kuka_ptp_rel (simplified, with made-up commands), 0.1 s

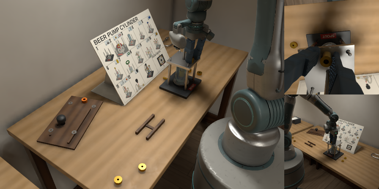R joints 30 10 122 1 48 -16, 392 -206 156, 1 1 -100, 25 97 1, 24. Torso joints 125. Base. Camera -65 611 695, 52 -58 -62, -75 -66 0

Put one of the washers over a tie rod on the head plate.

PTP_REL {A1 0.01, A2 -1.05, A3 -0.99, A4 -0.02, A5 2.04, A6 0.02}
